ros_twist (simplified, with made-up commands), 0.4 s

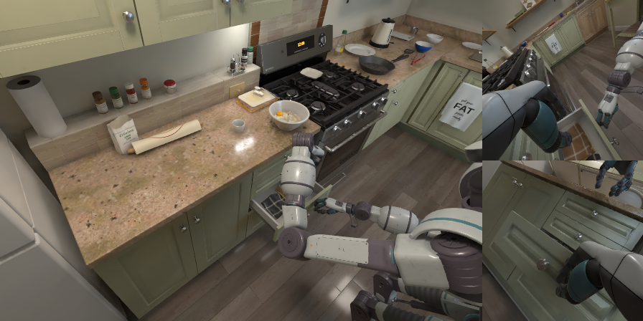R 599 -122 502, 50 23 -84, 76 35 55, 4, tips 21 46 153, 30 70 155, 5 70 155. L 700 -47 844, 1 0 -100, -2 100 0, 37, tips 21 -29 153, 30 -87 154, 6 -87 154. Base. Camera 225 844 1796, 54 -46 -71, -61 -79 4

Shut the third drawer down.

right_twist: {linear: {x: 0.104, y: 0.004, z: -0.002}, angular: {x: 0.00, y: 0.00, z: 0.00}}
right_gripper: {position: 0.005}
right_thumb: {thumb_x: 0.000, thumb_y: 0.000, thumb_z: 0.000}
right_index: {index_x: 0.000, index_y: 0.000, index_z: 0.000}
right_middle: {middle_x: 0.000, middle_y: 0.000, middle_z: 0.000}
left_twist: {linear: {x: 0.000, y: 0.000, z: 0.000}, angular: {x: 0.00, y: 0.00, z: 0.00}}
left_gripper: {position: 0.037}
left_thumb: {thumb_x: 0.000, thumb_y: 0.000, thumb_z: 0.000}
left_index: {index_x: 0.000, index_y: 0.000, index_z: 0.000}
left_middle: {middle_x: 0.000, middle_y: 0.000, middle_z: 0.000}
cmd_vel: {linear: {x: 0.000, y: 0.000}, angular: {z: 0.000}}
